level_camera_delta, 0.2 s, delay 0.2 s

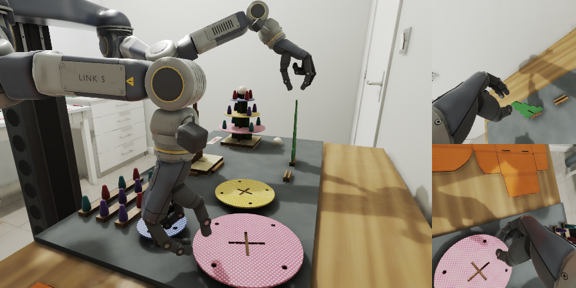R -35 263 352, 50 85 16, -81 53 -25, 22, tips 15 28 124, 24 65 125, 6 65 125, -10 40 67, -21 39 59. L 237 68 791, 9 100 -3, -91 9 39, 22, tips 15 -28 124, 24 -65 125, 6 -65 125, -10 -40 66, -21 -40 59. Base. Camera 326, 0 30 95, 100 0 0

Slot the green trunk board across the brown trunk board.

R500500500500500500501t500500500i500500500m500500500r500500500l500500500 L502519498499500499499t500500500r500500500l500500500 B500500500
